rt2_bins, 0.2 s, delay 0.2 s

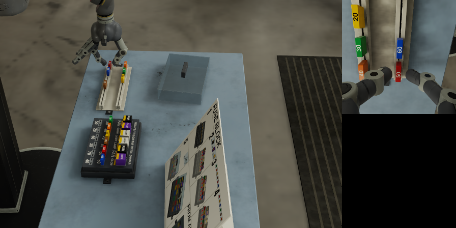R 399 74 902, 0 0 -100, -100 9 0, 21, tips 0 -23 176, 30 125 157, 0 21 178, -30 122 160. Camera 574 -1607 2027, 3 77 -64, 100 -4 0

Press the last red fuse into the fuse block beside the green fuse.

0 128 128 128 128 128 128 221 128 128 128 128 128 128 128 128 128 128 128 128
